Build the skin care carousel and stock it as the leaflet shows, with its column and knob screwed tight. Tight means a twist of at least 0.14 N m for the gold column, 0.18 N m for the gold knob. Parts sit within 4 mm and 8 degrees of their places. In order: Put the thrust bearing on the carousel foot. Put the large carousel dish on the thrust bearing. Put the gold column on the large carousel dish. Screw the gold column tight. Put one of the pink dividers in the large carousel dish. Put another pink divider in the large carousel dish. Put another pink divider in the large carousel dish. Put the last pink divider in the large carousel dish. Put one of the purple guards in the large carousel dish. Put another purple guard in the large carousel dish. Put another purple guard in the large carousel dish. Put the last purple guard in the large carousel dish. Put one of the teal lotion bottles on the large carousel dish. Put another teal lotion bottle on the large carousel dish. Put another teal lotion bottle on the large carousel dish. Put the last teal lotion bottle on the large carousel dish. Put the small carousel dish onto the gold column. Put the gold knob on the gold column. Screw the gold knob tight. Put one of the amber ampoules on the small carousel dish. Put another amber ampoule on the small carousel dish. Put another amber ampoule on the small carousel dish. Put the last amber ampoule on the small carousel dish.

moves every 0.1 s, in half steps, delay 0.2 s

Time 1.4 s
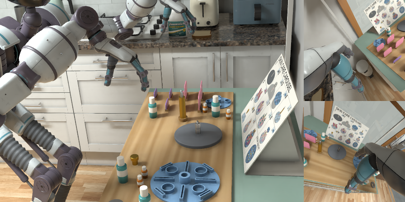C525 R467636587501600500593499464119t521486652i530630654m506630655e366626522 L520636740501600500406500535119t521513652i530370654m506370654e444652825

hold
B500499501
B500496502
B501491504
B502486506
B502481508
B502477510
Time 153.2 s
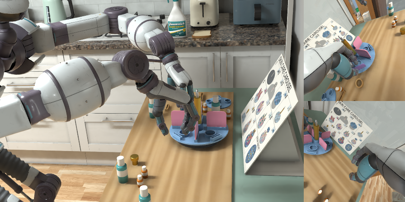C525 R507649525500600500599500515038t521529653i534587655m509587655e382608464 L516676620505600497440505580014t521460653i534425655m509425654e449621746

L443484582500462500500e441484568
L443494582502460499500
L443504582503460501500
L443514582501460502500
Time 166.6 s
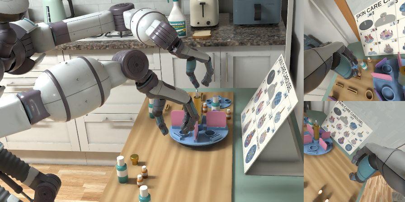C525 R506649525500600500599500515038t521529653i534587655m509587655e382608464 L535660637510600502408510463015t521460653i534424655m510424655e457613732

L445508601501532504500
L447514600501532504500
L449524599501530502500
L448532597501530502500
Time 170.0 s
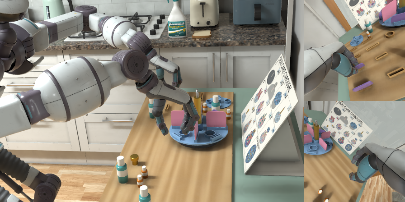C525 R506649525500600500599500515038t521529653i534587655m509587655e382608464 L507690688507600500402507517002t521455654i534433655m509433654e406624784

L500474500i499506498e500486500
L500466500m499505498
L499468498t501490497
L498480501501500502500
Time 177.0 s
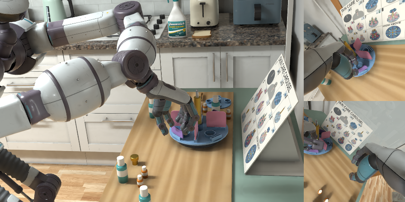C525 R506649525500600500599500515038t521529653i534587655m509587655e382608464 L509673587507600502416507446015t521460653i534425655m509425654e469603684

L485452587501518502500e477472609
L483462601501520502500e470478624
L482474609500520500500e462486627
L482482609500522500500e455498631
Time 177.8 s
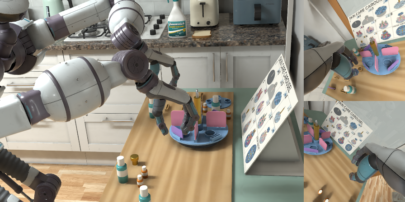C525 R506649525500600500599500515038t521529653i534587655m509587655e382609464 L502656620508600502406508468015t521460653i534425655m509425654e456594728

L482514611501522502500e415534623
L482518611501522502500e407538618
L482522609500522500500e399536608
L482530609500520500500e393540601
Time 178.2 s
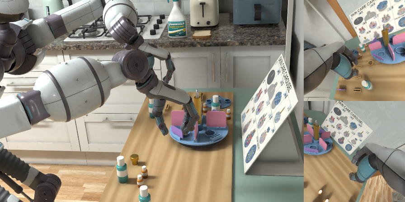C525 R506649525500600500599500515038t521529653i534587655m509587655e382609464 L497658647507600502401507486015t521460653i534425655m509425654e440599755

L481534608500520500500
L484536604500520500500
L484544598501520502500
L487546587501516502500
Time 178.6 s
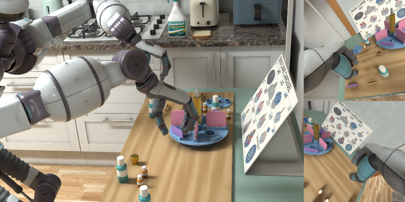C525 R506649525500600500599500515038t521529653i534587655m509587655e382609464 L494663667507600501400507499015t521460653i534425655m509425654e417607776

L489546569500512500500
L492546551500510500500
L494542534
L498534520500504500500
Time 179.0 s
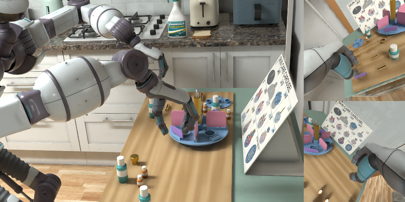C525 R506649525500600500599500515038t521529653i534587655m509587655e382609464 L490673687507600501401507513015t521460653i534425655m509425654e397616788

L500520506
L500508500
hold
hold
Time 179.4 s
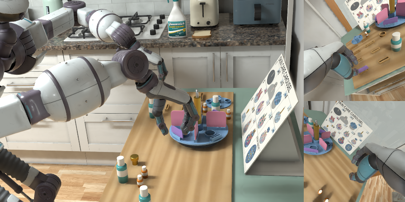C525 R506649525500600500599500515038t521529653i534587655m509587655e382609464 L490680692507600501402507517015t521460653i534425655m509425654e391618790

L501520502
L501540502498500501500
L499546503
L501536502
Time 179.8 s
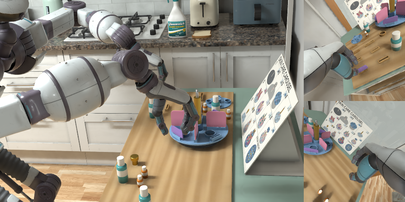C525 R506649525500600500599500515038t521529653i534587655m509587655e382608464 L490683692507600501402507517015t521460653i534425655m509425654e392619790

L501522502
L500508500
hold
hold
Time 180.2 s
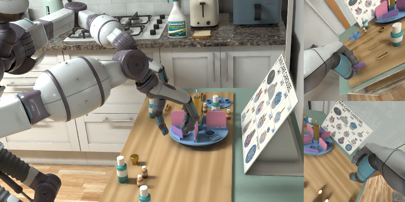C525 R506649525500600500599500515038t521529653i534587655m509587655e382609464 L490690693506600500402506517015t521460653i534425655m509425654e392620790

Li500502500m500501500
Lt500496500i500505500m500504500
Li500505500
Li500505500m500504500
Lt500497500i500505500m500504500
Lt500497500i500506500m500504500
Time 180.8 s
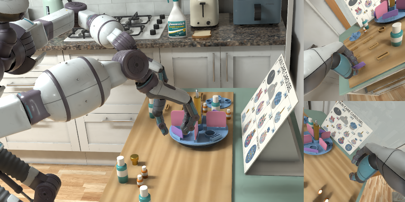C525 R506649525500600500599500515038t521529653i534587655m509587655e382609464 L490690693507600500402507517009t521457653i534428655m509428654e392620790

Lt500497500m500504500
Lt500501500i499501499m500505500
Lt500498500i499503499m500500499
Lt501493498i499504499m500501499
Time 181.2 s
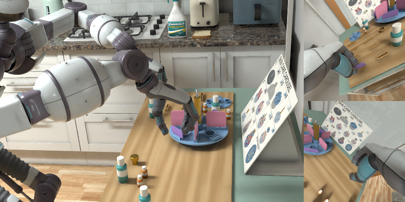C525 R506649525500600500599500515038t521529653i534587655m509587655e382609464 L490690693507600500402507517002t521455653i534433655m509432654e392620790

Lt501487496i499506498m500502498
hold
L500498500i498507497m499505498
L500484500
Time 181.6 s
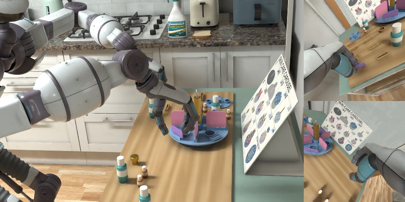C525 R506649525500600500599500515038t521529653i534587655m509587655e382609464 L490690693507600500402507517000t522454653i534434655m509433654e392620790

L500468500
L499464498
L499472498
L500484500
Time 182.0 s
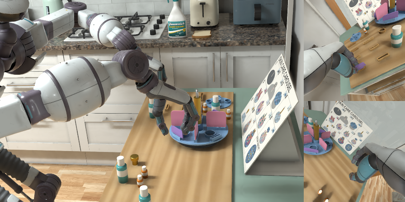C525 R506649525500600500599500515038t521529653i534587655m509587655e382609464 L490687693507600500402507517000t521453653i534434655m508433654e391620790

hold
hold
hold
L511480494500502500500e513488496
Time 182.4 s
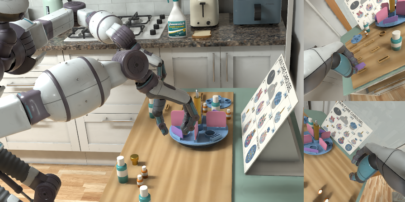C525 R506649525500600500599500515038t521529653i534587655m509587655e382609464 L490683692507600500402507517000t521453653i534434655m508433654e391619790

L527458485500504500500e527482491
L549444471500508500500e549476482
L567448461501512502500e567472467
L582448449500514500500e579464459
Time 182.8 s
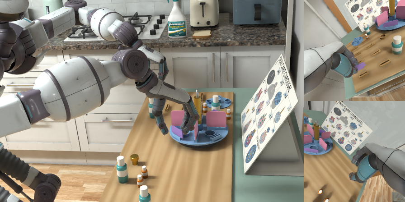C525 R506649525500600500599500515038t521529653i534587655m509587655e382608464 L493677691507600500402507519000t521453653i534434655m508433654e393617789

L588452441500514500500
L586458435500516500500
L583462432500518500500
L581464428499518498500e580470437
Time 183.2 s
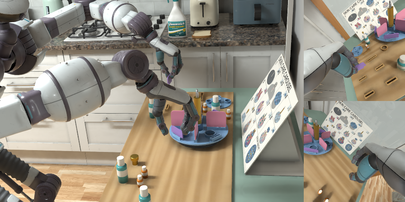C525 R506649525500600500599500515038t521529653i534587655m509587655e382609464 L510666680505600500404505529000t521453653i534434655m508433654e409611781

L578466423499518498500e577468434
L573468416499518498500e574472431
L567474410497518499500
L561478406497520499500
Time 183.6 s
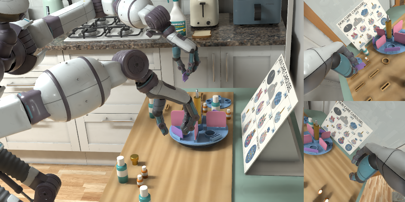C525 R506649525500600500599500515038t521529653i534587655m509587655e382609464 L527659664505600499409505541000t521453653i533434655m508433654e427604769

L556478403499520498500
L549482399499520498500e564488415
L540484394499520498500e558488415
L531490391499520498500e554492415
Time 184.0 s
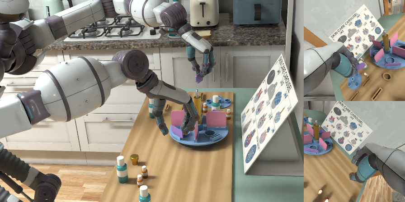C525 R506649525500600500599500515038t521529653i534587655m509587655e382609464 L540654645504600498416505554000t521453653i533434655m508433654e442601752

L526494390499518498500e548500416
L519498388497518499500e547504413
L511504387498518501500e541508415
L504510387500518500500e538512413
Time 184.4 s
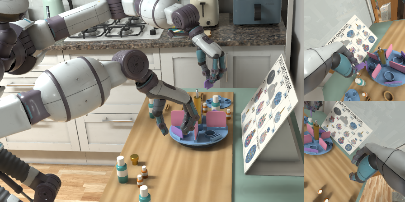C525 R506649525500600500599500515038t521529653i534587655m509587655e382609464 L546652625504600498423505564000t521453653i533434655m508433654e454599734

L498518387499518498500e533514415
L492528389497518499500e530520418
L487542397499516498500e526524422
L487552410499512498500e521528432
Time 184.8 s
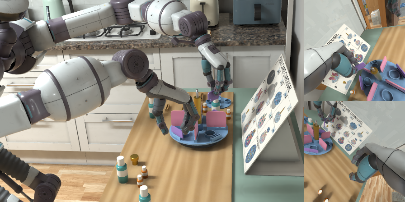C525 R506649525500600500599500515038t521529653i534587655m509587655e382608464 L547654598503600497434504575000t521453653i533434655m508433654e463601715

L486560427499510498500e516532446
L491566454498506501500e511536465
L494562475498504501500e506530481
L499550490
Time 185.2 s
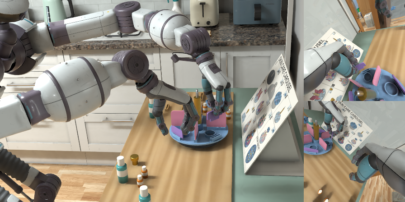C525 R506649525500600500599500515038t521529653i534587655m509587655e382609464 L545666580503600497441504581000t521453653i533434655m508433654e468607701

L499540496
L500522500
hold
hold
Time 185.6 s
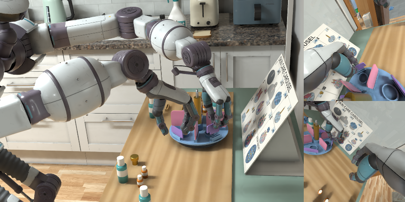C525 R506649525500600500599500515038t521529653i534587655m509587655e382609464 L544676578503600497442504581000t521453653i533434655m508433654e468613698

hold
L501502502
L504504505499498498500
L506506506
L506508504499498498500
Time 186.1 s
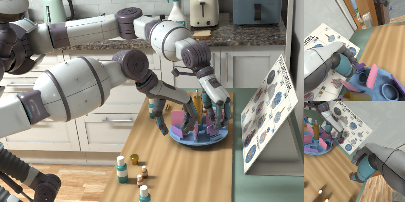C525 R506649525500600500599500515038t521529653i534587655m509587655e382609464 L545676578503600497442505581000t521453653i533434655m508433654e469613698

L503510501
L500510500
L500508500
L500508500
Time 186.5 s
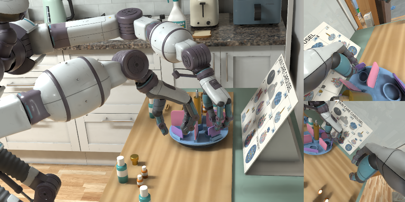C525 R506649525500600500599500515038t521529653i534587655m509587655e382609464 L546678579504600496441506581000t521453653i533434655m508433654e468614699

L500508500
L500510500
L500510500
L500510500
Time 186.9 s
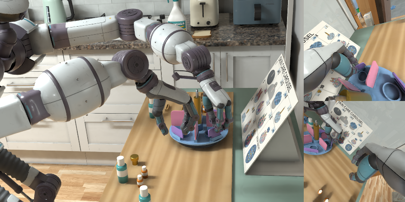C525 R506649525500600500599500515038t521529653i534587655m509587655e382609464 L546680579504600496441506581000t521453653i533434655m508433654e468615699

L500508500
hold
hold
hold
